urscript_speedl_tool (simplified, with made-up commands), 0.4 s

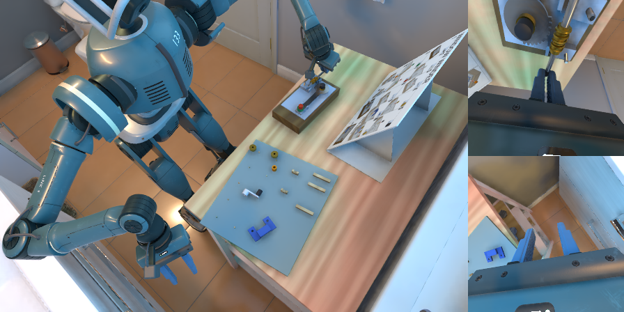R -208 734 126, 23 89 -39, -90 4 -44, 41. L 233 818 828, 29 91 31, -71 -1 70, 6. Base. Camera 894, -10 86 51, 99 12 0

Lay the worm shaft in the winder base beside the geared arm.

right: speedl(in_tool([0.000, 0.000, 0.000, 0.00, 0.00, 0.00]), a=5)
right: rq_move(161)
left: speedl(in_tool([0.005, -0.001, 0.009, 0.01, 0.00, -0.01]), a=5)
left: rq_move(255)
set_base([0.000, 0.000, 0.000])
